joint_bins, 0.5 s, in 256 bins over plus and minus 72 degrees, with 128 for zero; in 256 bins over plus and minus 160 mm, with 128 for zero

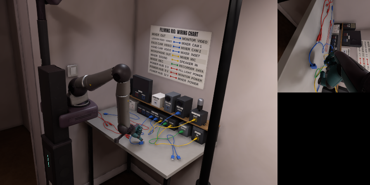R joints 76 66 11 117 -85 -48 -65, 373 -250 50, 65 -36 -67, 49 87 0, 15, tips 17 26 106, 17 68 108, 6 44 75, -10 41 66, -22 39 59. Torso joints 785. Base. Camera -594 -1186 858, 66 67 -34, 72 -69 5

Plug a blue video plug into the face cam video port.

124 137 124 116 116 125 133 39 128 128 128 128 128 128 128 128 128 128 128 128 128 128 128 128 128 128 128
